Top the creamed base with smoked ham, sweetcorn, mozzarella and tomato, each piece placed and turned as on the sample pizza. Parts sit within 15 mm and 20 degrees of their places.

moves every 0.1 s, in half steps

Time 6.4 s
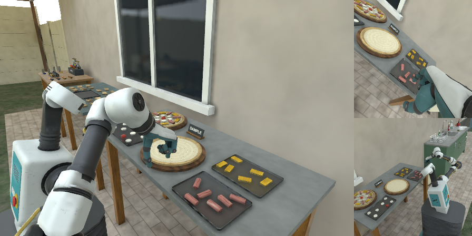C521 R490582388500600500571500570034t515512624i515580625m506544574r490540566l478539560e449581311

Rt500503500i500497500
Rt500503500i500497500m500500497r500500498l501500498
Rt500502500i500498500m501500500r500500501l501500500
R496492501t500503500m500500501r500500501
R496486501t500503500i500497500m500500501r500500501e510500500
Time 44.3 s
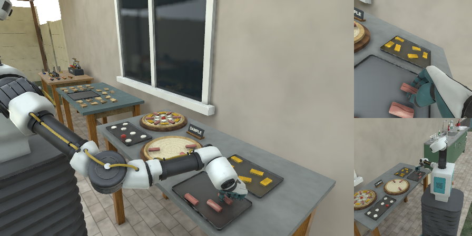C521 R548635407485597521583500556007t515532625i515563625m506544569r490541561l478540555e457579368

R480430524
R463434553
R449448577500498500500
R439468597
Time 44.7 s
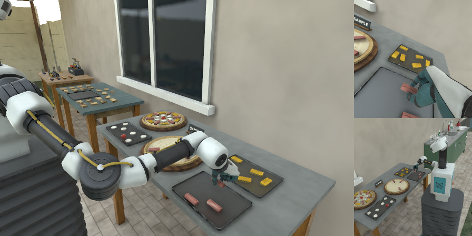C521 R542623416486597521582500557006t515532625i515563625m506544569r490541561l478540555e455577361

R435484602
R435494604500498500500
R435496602500496500500
R435496604502496500500
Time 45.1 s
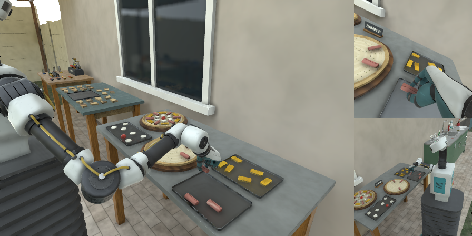C521 R529621439485597521581500558006t515532625i515563625m506544569r490541561l478540555e451586367

R435496604
R435498604500498500500
R435496604500496500500
R435498604
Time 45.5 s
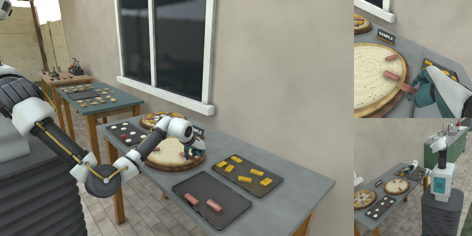C521 R516621459485597521580500560006t515532625i515563625m506544569r490541561l478540555e445599384

R435498602
R435498602500498500500
R435496604
R435496604498498500500
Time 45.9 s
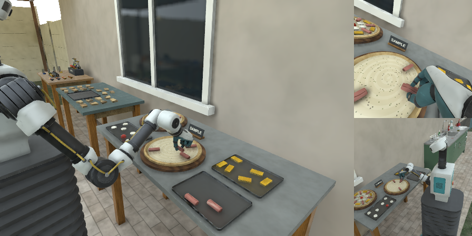C521 R506622477484597521580500560006t515532625i515563625m506544569r490541561l478540555e436606406

R435498602498498500500
R435496602500496500500
R436498600
R436498600
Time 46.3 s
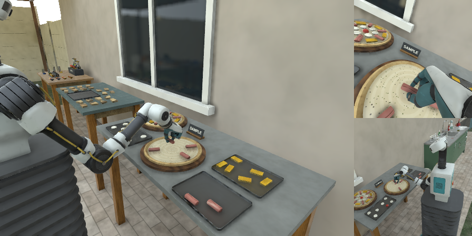C521 R492622500484597520579500562006t515532625i515563625m506544569r490541561l478540555e425606427

R436506598500498500500
R443516587
R456528568500498498500
R472538541
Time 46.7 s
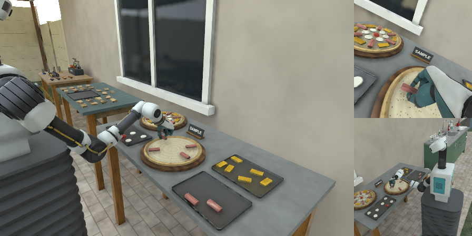C521 R482626516484597520578500563006t515532625i515563625m506544569r490541561l478540555e415603441

R486540517
R495530503
R498516500
R498504500
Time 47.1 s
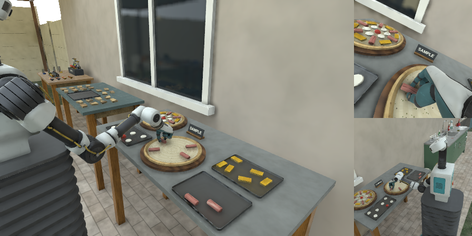C521 R482632518484597520578500563006t515532625i515563625m506544569r490541561l478540555e413603441

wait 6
R498496500
hold
hold
R498498500t500502499i500498499
Rt500499500i500499500
Rt500498500i500502500
